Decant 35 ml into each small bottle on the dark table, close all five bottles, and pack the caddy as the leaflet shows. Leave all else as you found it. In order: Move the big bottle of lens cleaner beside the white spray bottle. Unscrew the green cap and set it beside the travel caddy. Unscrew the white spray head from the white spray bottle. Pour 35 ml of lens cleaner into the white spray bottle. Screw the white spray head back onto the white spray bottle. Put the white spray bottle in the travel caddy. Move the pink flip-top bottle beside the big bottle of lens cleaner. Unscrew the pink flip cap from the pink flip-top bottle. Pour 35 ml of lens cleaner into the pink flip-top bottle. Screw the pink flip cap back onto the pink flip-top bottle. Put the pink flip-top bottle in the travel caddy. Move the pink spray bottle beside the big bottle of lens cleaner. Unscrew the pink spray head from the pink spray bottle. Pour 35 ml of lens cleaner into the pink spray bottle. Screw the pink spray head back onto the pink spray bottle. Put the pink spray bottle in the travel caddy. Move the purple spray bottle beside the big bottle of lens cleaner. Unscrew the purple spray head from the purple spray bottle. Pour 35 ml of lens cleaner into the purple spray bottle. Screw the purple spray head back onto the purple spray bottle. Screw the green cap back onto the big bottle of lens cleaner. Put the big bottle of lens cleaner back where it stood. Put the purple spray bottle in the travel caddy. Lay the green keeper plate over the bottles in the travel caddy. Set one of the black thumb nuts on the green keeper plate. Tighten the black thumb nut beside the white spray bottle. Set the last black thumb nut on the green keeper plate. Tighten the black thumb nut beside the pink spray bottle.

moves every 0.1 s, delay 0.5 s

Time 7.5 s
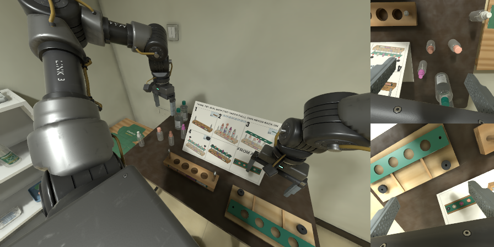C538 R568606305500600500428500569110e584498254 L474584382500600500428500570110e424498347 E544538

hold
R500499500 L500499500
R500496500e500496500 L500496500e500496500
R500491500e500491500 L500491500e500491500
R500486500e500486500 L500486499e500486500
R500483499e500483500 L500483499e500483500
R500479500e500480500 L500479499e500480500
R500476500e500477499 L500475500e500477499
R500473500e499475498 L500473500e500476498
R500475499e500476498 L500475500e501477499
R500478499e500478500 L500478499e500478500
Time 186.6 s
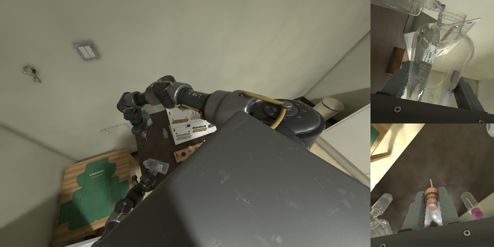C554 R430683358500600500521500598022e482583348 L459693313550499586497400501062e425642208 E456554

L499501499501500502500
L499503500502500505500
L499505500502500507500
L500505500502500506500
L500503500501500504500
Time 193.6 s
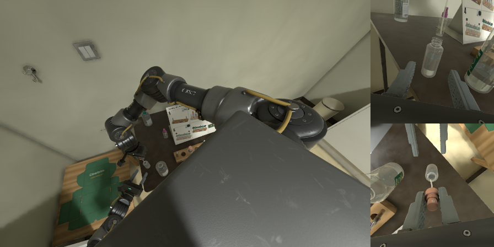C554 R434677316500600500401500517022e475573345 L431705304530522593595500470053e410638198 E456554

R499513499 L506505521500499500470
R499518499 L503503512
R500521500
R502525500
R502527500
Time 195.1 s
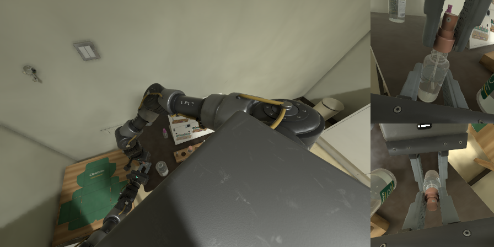C554 R435695316500600500401500517022e475586339 L436709320529522593595500470031e421639217 E456554

R500505500
R500500500
hold
hold
hold
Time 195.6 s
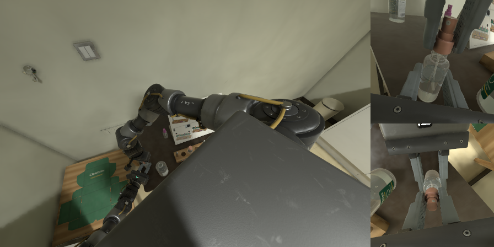C554 R435696316500600500402500517022e475586339 L436709320529522593595500470031e421639217 E456554

hold
hold
R500500501
hold
R499501501
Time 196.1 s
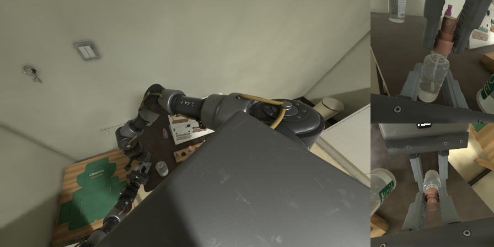C554 R435696316500600500402500517022e475586339 L436709320529522593595500470031e421639217 E456554

R498501499
R499501498
R500501497
R501501497
R502501499
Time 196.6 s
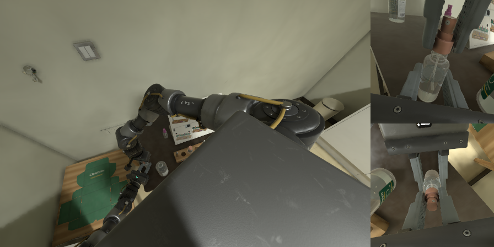C554 R435696316500600500401500517022e475586339 L436709320529522593595500470031e421639217 E456554

R502500501
R502500502
R501500502
R500500502
R498500501
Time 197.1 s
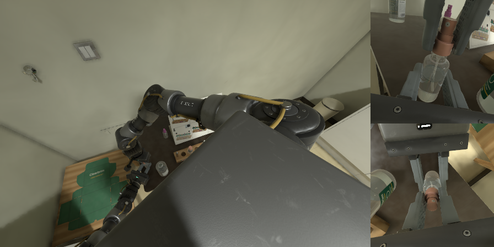C554 R435696315500600500402500517022e475586339 L436709319529522593595500470031e421639217 E456554

hold
R499501499
R501502499
R501502499
hold
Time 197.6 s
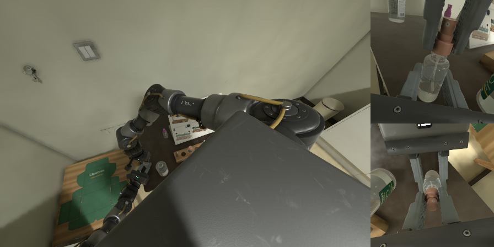C554 R435696316500600500401500517022e475586339 L436709320529522593595500470031e421639217 E456554

hold
hold
R500502500
R500504500500503500500
R500504500500521500500
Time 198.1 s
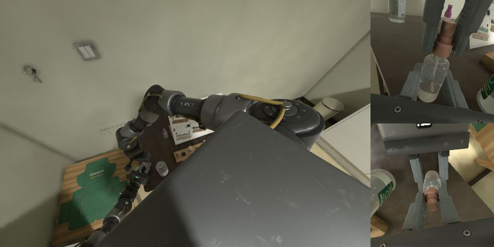C554 R435697316500600500402500517022e475587339 L436709320529522593595500470031e421639217 E456554

R500501500501541500500
R500501500500551500500
R500501500500554500500
R500501500500554500500
R500501500500554500500
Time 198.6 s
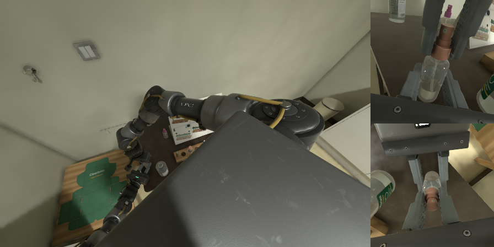C554 R435698316500600500402500522022e475588339 L436709320529522593595500470031e421639217 E456554

R500501500500554500500
R500501500500553500500
R500501500501553500500
R500501500500553501500
R500501500500554501500
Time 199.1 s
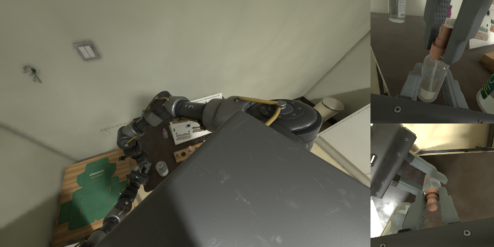C554 R435698316500600500467500594022e481596339 L436709320529522593595500470031e421639217 E456554

R500501500500554500500
R500501500501553500500
R499501500501553500500
R500501500500554501500
R500501500501554501500
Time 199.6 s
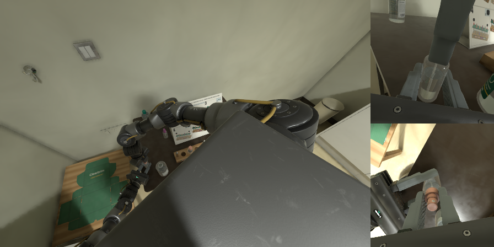C554 R435698316500600500558500582022e486604338 L436709320529522593595501470031e421639217 E456554

R500501500501553500500
R499501500500553500500
R499501500501553500500
R500501500501554500500
R500501500501553501500
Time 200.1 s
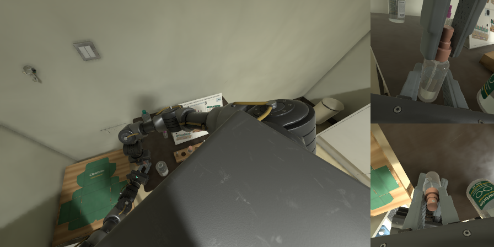C554 R435698316500600500600500509022e489609335 L436709320529522593595501470031e421639217 E456554

R500501500501553501500
R500501500501553500500
R500501500500553500500
R500501500500553500500
R500501500501550500500
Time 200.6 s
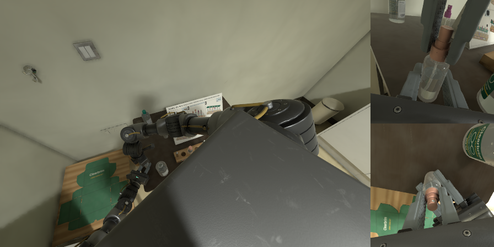C554 R435698316500600500565499424022e491615331 L436709320529521593595500470031e421639217 E456554

R500501500501532500500
hold
R500501500500502500500
hold
R500500500
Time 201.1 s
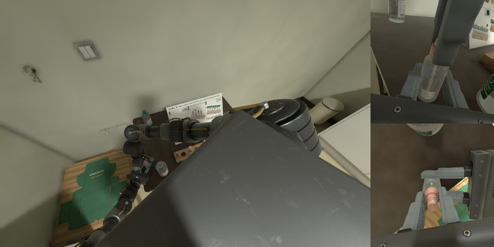C554 R435698316500600500468500405022e495622325 L436709320529521593595500470031e421639217 E456554

hold
hold
hold
R500500500500500500510
hold
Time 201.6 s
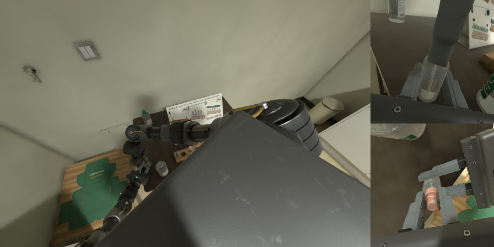C554 R435698316500600500457500410022e495622324 L436709320529521593595500470031e421639217 E456554

R500501500
hold
R500500500501498500500
R499499500501482500500
R499499500500461500500
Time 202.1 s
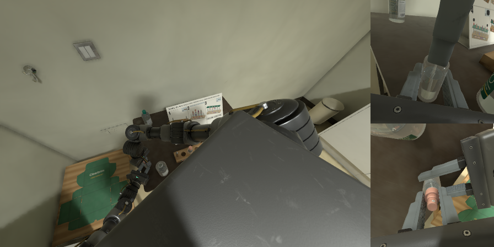C554 R435698316500600499457500410022e495622324 L436709319529522593595500470031e421639217 E456554

R500500501500449500500
R501500500500446500500
R500500499499445500500
R500500500499445500500
R500500500500446500500
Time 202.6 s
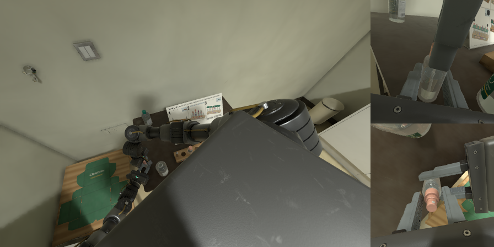C554 R435699316500600500473500404032e495622325 L436709320529522593595500470031e421639217 E456554

R500499500500446500500
R500499500500446500500
R500500500500445500500
R500500500500445500500
R500500500500445500500
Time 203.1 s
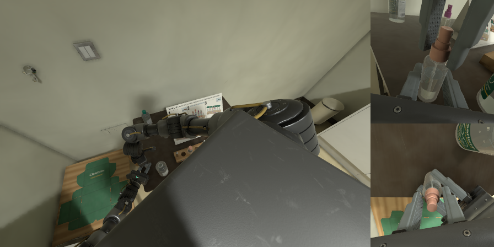C554 R435699316500600500572500430032e492615331 L436709320529522593595500470031e421639217 E456554

R500499500500445500500
R500499500500446500500
R500500500499446500500
R500500499499447500500
R500499500500463500500
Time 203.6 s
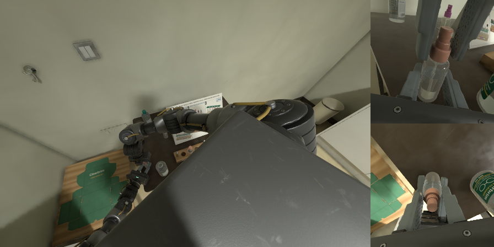C554 R435699316500600500598500521032e489609335 L436709320529522593595500470031e421639217 E456554

R500500500500484500500
hold
R500500500500500500481
hold
hold
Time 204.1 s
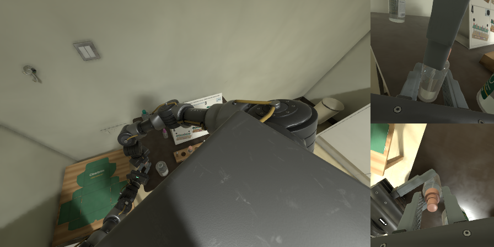C554 R435699315500600500549500587032e486604337 L436709320529522593595500470031e421639217 E456554

hold
hold
hold
R501500500500502500500
R500500500500518500500
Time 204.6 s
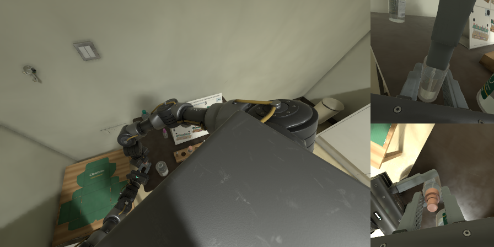C554 R435699316500600500543500591024e485603337 L436709320529522593595500470031e421639216 E456554

R500500500500538500500
R500500500500551500500
R500500500500554500500
R500500499500554500500
R500500499500554500500
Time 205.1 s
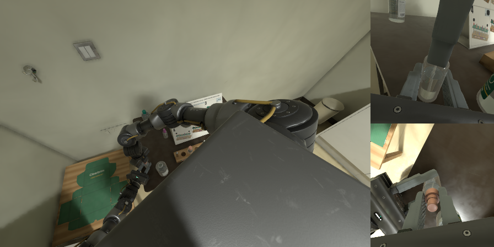C554 R435699316500600500551500586022e485604337 L436709320529522593595500470031e421639217 E456554

R500500499500555500500
R500500500500555501500
R500500500500555501500
R500500500500555500500
R499500500500555500500
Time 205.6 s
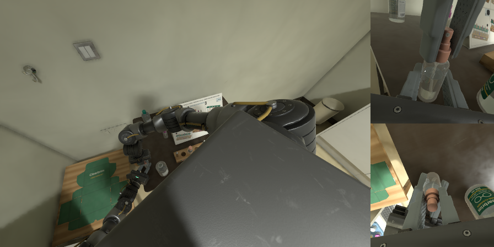C554 R435699316500600500598500519022e488609335 L436709319529522593595500470031e421639216 E456554

R499500499500554501500
R500500500501555501500
R500500500500554501500
R500500500500555501500
R499500500501554500500
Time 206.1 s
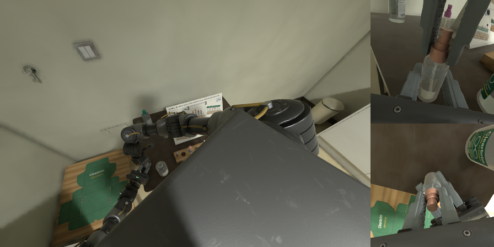C554 R435699316501600500563499422022e492616330 L436709319529522593595500470031e421639216 E456554

R499500500501538500500
hold
R500500501500506501500
hold
hold
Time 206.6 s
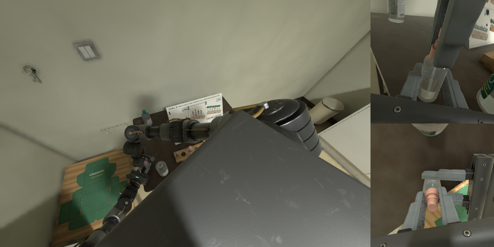C554 R435699316500600500480500402022e494621326 L436709319530522593595500469031e421639217 E456554

L499500500500497500522
hold
hold
R500500499
R500499499
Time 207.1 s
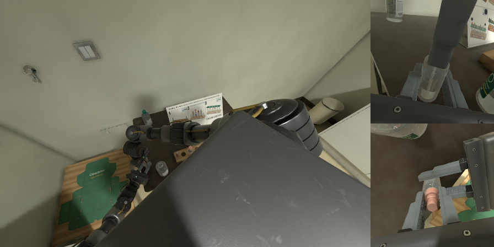C554 R435699316500600500459500409021e495623324 L437709319531522592595500468031e420638217 E456554

R500494500 L499499497
R497487500500499501500e493486515 L498498494
R499484500500499500500e488473528 L497498491
R502481501500499499500e487467532 L497497490
R509472503499497499500e490460537 L495496484
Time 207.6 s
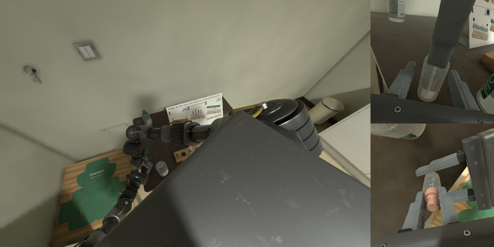C554 R435699316500600500457500410021e495623324 L436709319529522593595500470053e421639216 E456554

R517464505499495499500e496454543 L495495480
R533465510499492499500e510458546 L495496480
R545471513499490499500e522465544 L497496485
R552474516499489499500e529464543 L498497491
R553475517500488499500e529460540
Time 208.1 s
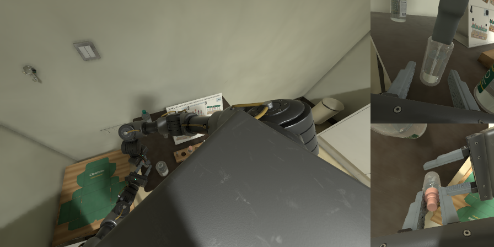C554 R435692316499600501458500409021e492615332 L435708316529522593596500470053e418639212 E456554

R553476516500488499500e529456537 L500500500
R552476516499489499500e529453533
R552475516499489499500e530450529
R552478515499488499500e535458524
R552487515499488499500e543477518
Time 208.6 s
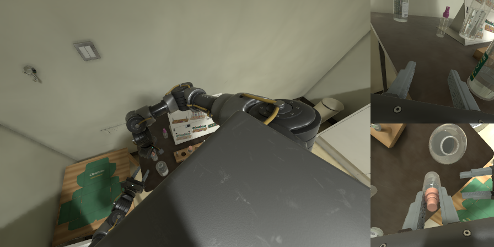C554 R454676322499600501473500404021e499595354 L433706308529522593596500470053e413639202 E456554

R551498515499488499500e549493513
R541507513500490500500
R527511508500493500500
R513508504
hold
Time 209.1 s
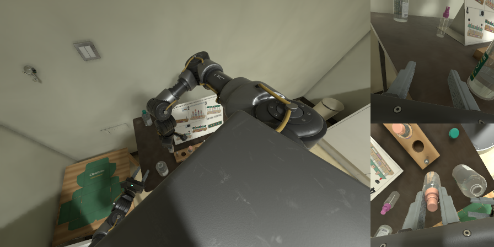C554 R480665330499600500493500400021e515572371 L433706308529522593595500470053e413639202 E456554

hold
L500500500
hold
R501501500
R500510500
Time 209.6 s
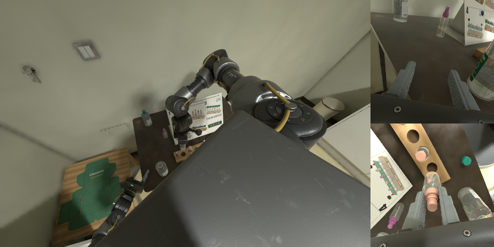C554 R495667334500600500506500400021e533572374 L433706308529522593596500470053e413639202 E456554

R499520500
R499531499
R500538499
R500539500
R500535500e500521492
